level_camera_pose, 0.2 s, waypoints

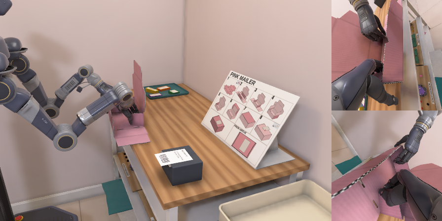R -167 538 1196, 39 89 22, -48 0 88, 0, tips 29 40 121, 21 47 124, 5 37 120, -12 47 122, -27 49 109. L -293 530 1362, 19 91 35, -84 -3 54, 89, tips 15 5 124, 21 -98 125, 4 -99 125, -12 -101 121, -29 -98 106. Base. Camera 1419, 0 38 93, 100 0 0
R458635549539589522452500588000t500500500i500500500m500500500r500500500l500500500 L427632591519591535416497554089t500500500i500500500m500500500r500500500l500500500 B500500500

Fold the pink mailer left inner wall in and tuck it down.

R458639549538590521452500588000t493531483i497477487m500498499 L429633594529589536423500564089r498504501l498498499
